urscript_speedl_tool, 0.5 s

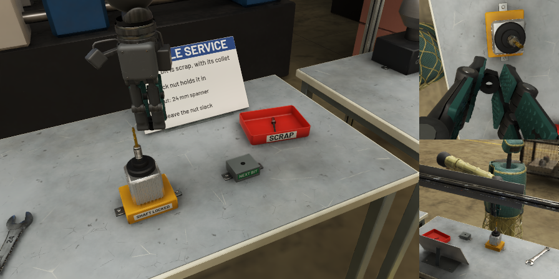R -124 314 523, 0 100 -1, -4 1 100, 20. Base. Camera 568, -3 58 82, 100 5 0

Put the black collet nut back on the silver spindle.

speedl(in_tool([0.079, 0.049, 0.041, 0.00, 0.00, -0.08]), a=5)
rq_move(255)
set_base([0.000, 0.000, 0.000])
